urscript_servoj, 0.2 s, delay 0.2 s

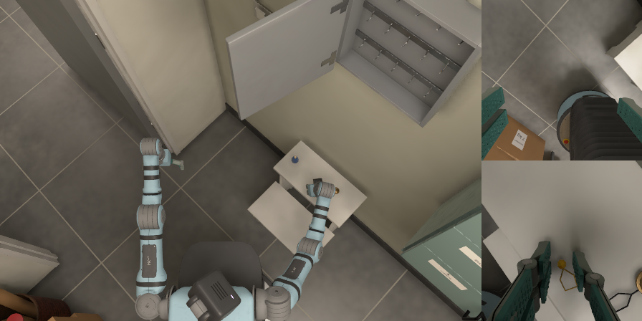R joints 44 27 55 31 -86 -22, 539 -386 523, 30 13 -94, 15 -99 -9, 26. L joints 101 0 11 0 -112 0, 553 212 807, 0 0 -100, 0 -100 0, 120. Torso joints 19. Camera -17 -203 2444, 34 7 -94, 0 -100 -7
servoj([0.7647, 0.4685, 0.9633, 0.5453, -1.5063, -0.3879]) # right
rq_move(199) # right
servoj([1.7677, -0.0008, 0.1940, 0.0000, -1.9627, 0.0008]) # left
rq_move(0) # left
set_torso([0.019])

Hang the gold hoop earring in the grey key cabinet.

servoj([0.7640, 0.4694, 0.9682, 0.5454, -1.5096, -0.3858]) # right
rq_move(235) # right
servoj([1.7636, -0.0008, 0.2047, 0.0000, -1.9693, 0.0008]) # left
